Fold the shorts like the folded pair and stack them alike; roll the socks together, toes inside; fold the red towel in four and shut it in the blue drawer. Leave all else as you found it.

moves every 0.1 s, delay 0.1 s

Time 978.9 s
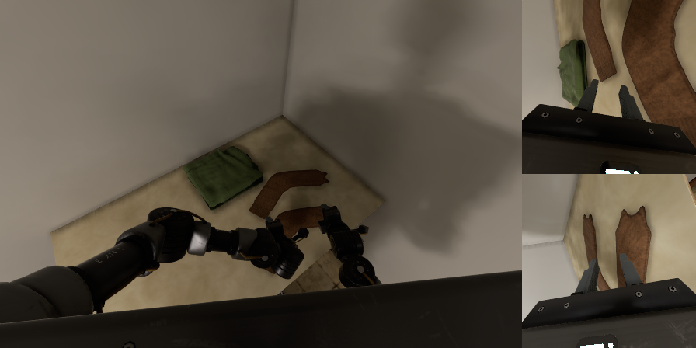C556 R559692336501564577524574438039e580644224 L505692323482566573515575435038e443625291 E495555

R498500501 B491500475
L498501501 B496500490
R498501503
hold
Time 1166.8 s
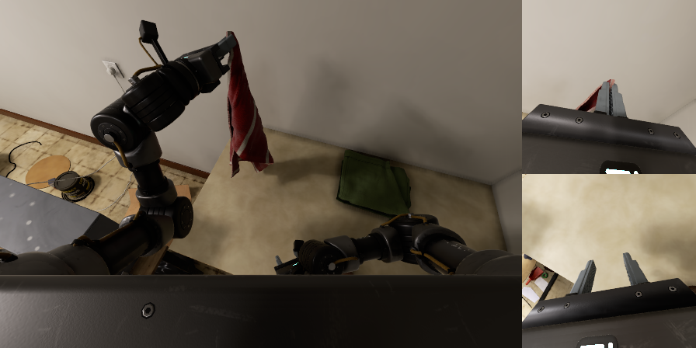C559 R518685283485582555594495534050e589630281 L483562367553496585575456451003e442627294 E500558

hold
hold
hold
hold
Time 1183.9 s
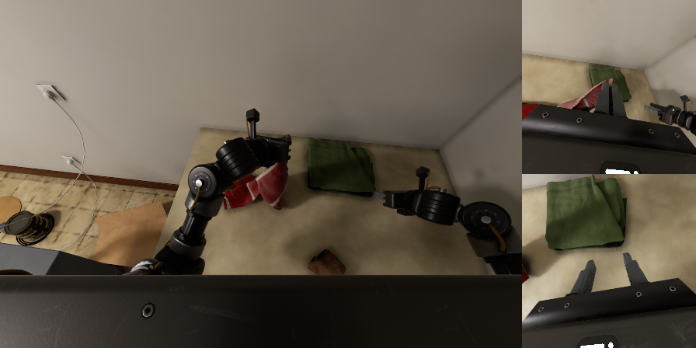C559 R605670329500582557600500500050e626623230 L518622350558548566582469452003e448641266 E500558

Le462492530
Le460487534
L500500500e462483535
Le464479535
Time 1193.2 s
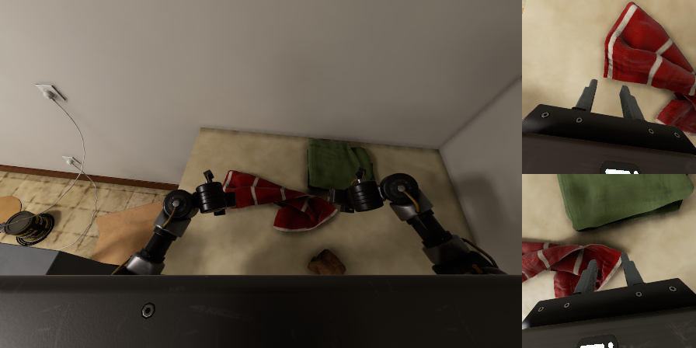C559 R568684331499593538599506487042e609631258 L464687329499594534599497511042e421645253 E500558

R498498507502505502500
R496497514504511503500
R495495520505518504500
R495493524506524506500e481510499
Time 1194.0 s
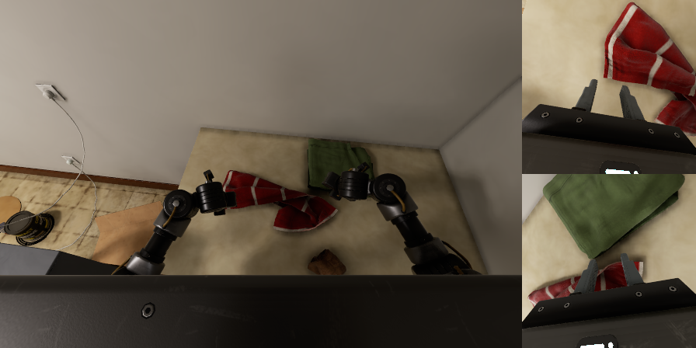C559 R566681344509588546580521444042e599637258 L464687329499594534599497511042e421645253 E500558

R508503501498546512500e469511495
R508508493496547514500e470509495
R507513486494547515500e470509493
R506518481493547516500e471508492
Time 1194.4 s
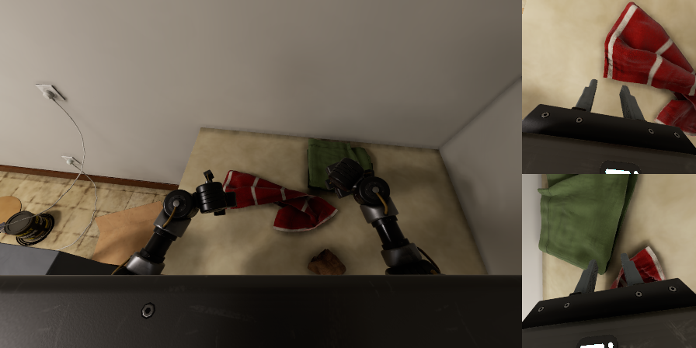C559 R569682345519592534526528408042e585642256 L464687329499594534599497511042e421645253 E500558

R503520477492544516500e472507491
R500520475492540515500e475505491
R496519474492535513500e478504491
R494516476492529511500e482502493
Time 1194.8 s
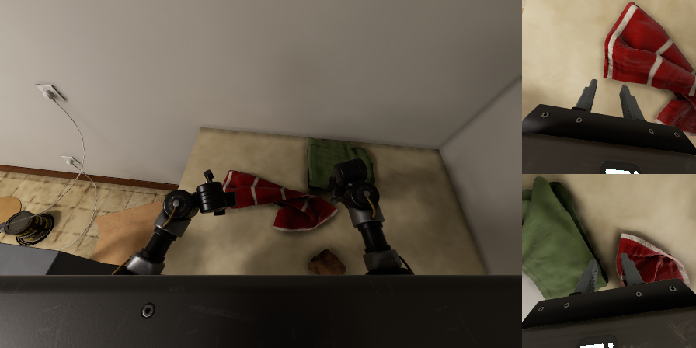C559 R570691335510599510455514412042e570645252 L464687329499594534599497511042e421645253 E500558

R494512480493523508500e486502495
R495508486495515505500e491501496
R498505492498508503500
R499502498499503501500
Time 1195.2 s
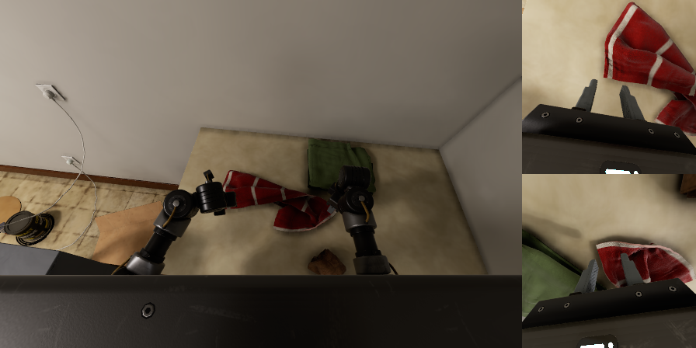C559 R568695328501600501431501428042e566646251 L464687329499594534599497511042e421645253 E500558

hold
R500499501
hold
hold
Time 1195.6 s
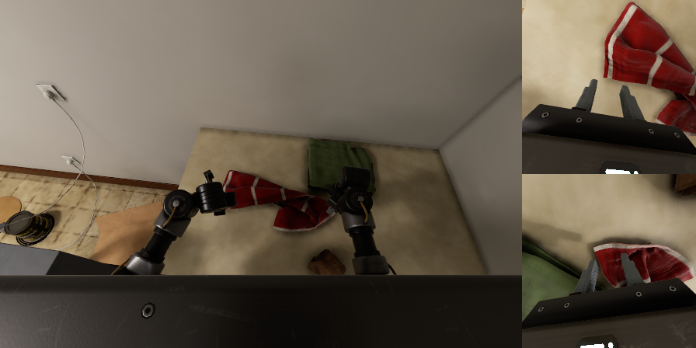C559 R567696328500600500429500430042e565646251 L464687329499594534599497511042e421645253 E500558

hold
L500501502499495499500
L500501504498491497500
L500501505498489497500
L500502504498488497500
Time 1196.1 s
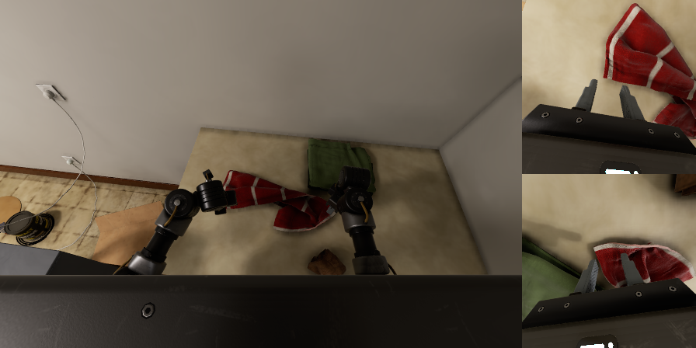C559 R567696328500600500429500429042e565646251 L464687330499594533598495517042e423645254 E500558

L500502504497487497500
L499502505497486496500
L500502505497486496500
L500503505497486496500
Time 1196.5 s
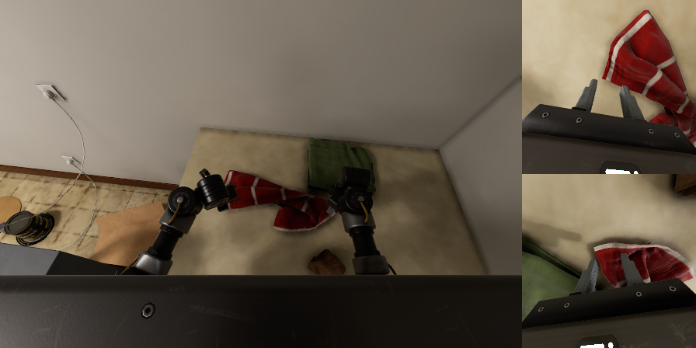C559 R567696328500600500429500429042e565646251 L464688332498596528593492536042e427645254 E500558

L500504506497485496500
L500504505497484496500
L500504505497483496500
L500505505497482495500
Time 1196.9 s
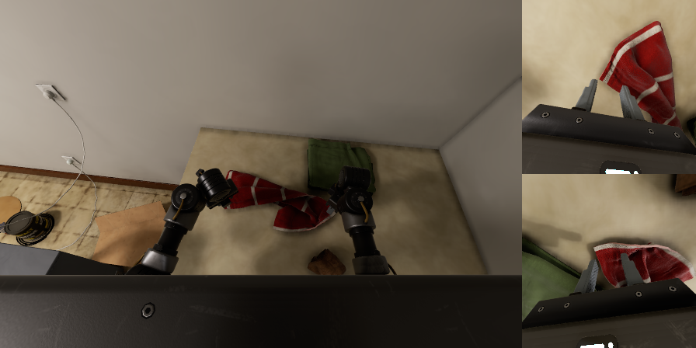C559 R567696328500600500429500429042e565646251 L464690334498597523583489555042e431645256 E500558

L500505506497481495500
L500505506496481495500
L500505505496482496500
R500501500 L500506504496482497500
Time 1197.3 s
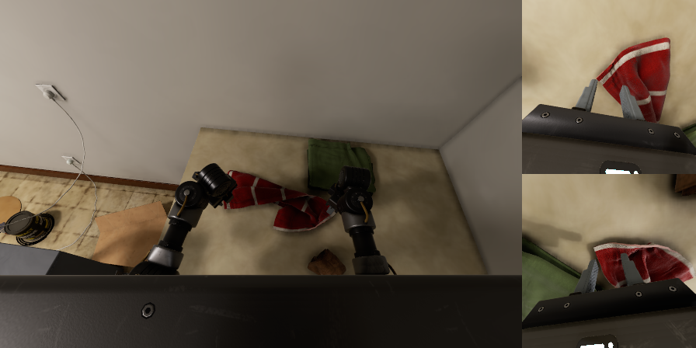C559 R567696328500600500429500429042e565646251 L464692337499598518564487576042e435644258 E500558

L500507504497481498500
R500502499 L500507505497481499500
R500503500501500500500 L500507504496483499500
R500503500 L500507504496483498500
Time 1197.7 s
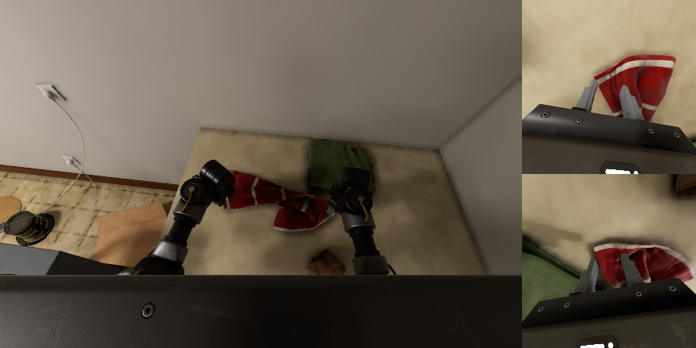C559 R567696328500600500429500429042e565646251 L464695339498599512541490591042e436644261 E500558

R500503500 L500507503497484498500
R500503499 L500507503497484499500
R500503499 L500507503497485499500
R500503500 L500507503497486499500
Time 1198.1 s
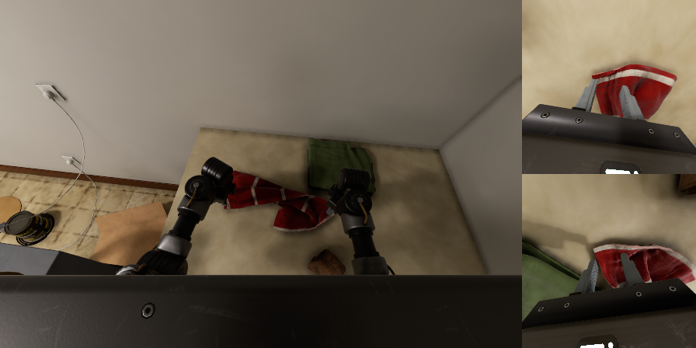C559 R567698328500600500429500429042e565646250 L464698340498600506518494598042e439642264 E500558

R500504500 L500507503498487499500
R500503500 L501507502498488499500
R500503500 L501507502498488499500
R500503500 L501506501498489499500
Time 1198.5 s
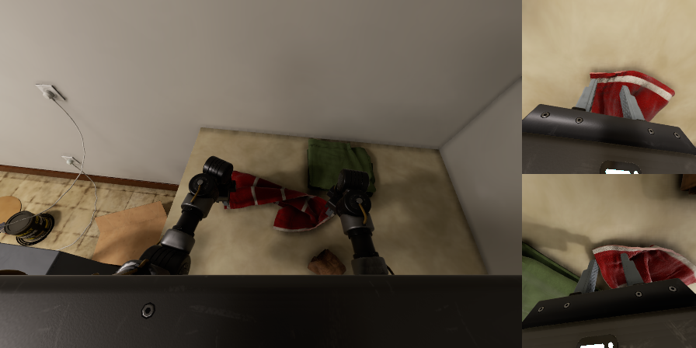C559 R567699328500600500429500429042e565646250 L464701341499600502498498600042e440642266 E500558

L500504501498493499500
hold
hold
hold
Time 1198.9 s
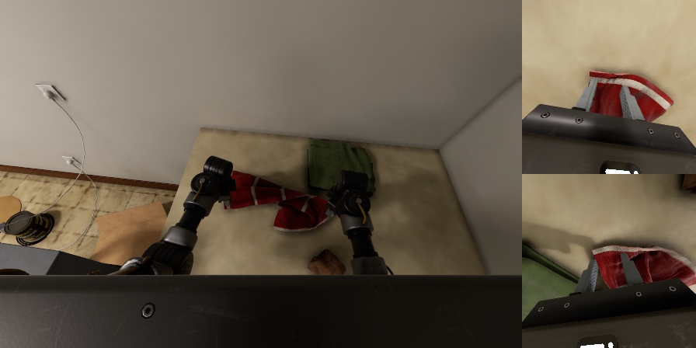C559 R567700328500600500429500429042e564646250 L464703342500600500488500599042e442641268 E500558

R500504499 L500503499
R500508499 L500506500
R499512499 L500509500
R499513500 L500510500
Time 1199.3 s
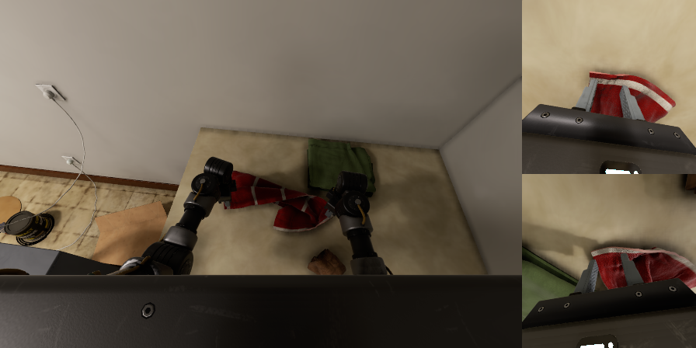C559 R567702327500600500429500429042e564646250 L464704342500600500488500599042e442641268 E500558

R499514500 L500510500
R499513499 L500510500
R499512499 L500509500
R499510499 L500508500
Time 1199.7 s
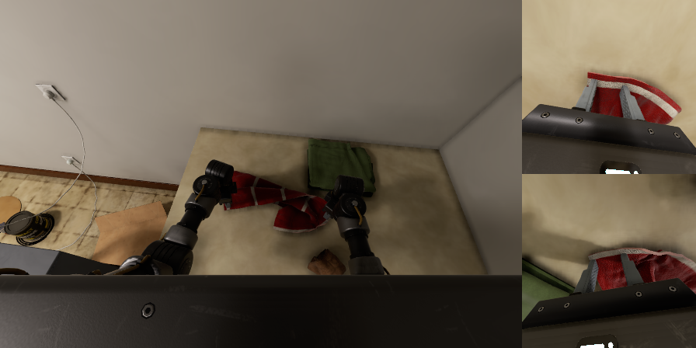C559 R567708327500600500429500429042e563646250 L464709342500600500488500599042e441641269 E500558

R499506500
hold
hold
R499504500499500500495 L500505500500500500496
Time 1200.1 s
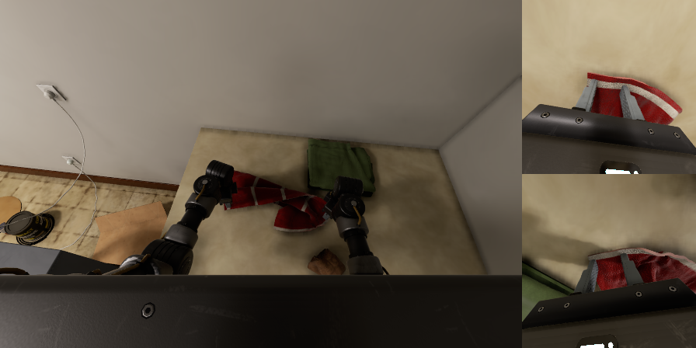C559 R567709328500600501429501429042e562646251 L464709343500600500488500599042e441640270 E500558

R500503500500500500490 L500504500500500500490
hold
L499504499
hold
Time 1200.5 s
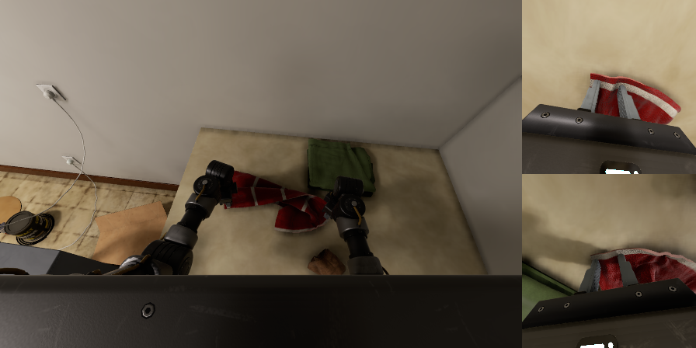C559 R567709328500600501429501429032e562646251 L464709343500600501488499599032e441641270 E500558

R500503500500500500495 L499504499499500500495
hold
R500503500499500500495 L500504499499500500495
hold
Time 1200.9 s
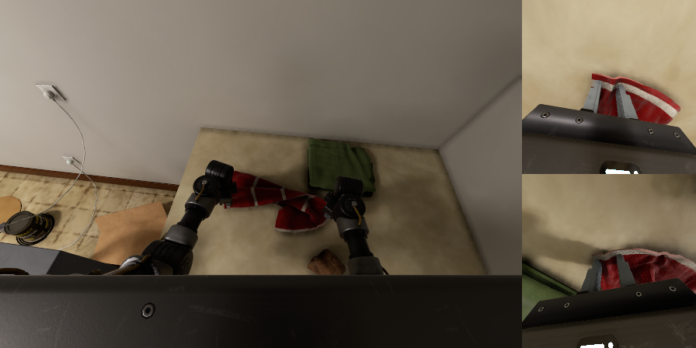C559 R567709328500600501429501429023e562646250 L464709343500600500488500599022e441641270 E500558

R500503500500500500497
hold
hold
R500503500500500500497 L499504499500500500495
